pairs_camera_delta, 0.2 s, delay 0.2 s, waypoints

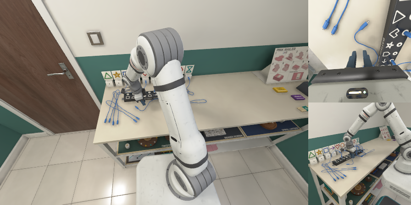R -74 -1 794, 25 60 76, -14 -76 64, 19. Base. Camera 687, 0 -65 -76

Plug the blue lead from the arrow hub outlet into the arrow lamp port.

position x=-16 y=-3 z=+0 rotation rx=+0.0 ry=-19.3 rz=-22.9 | base forward=+0 left=+0 turn_left=+0.0
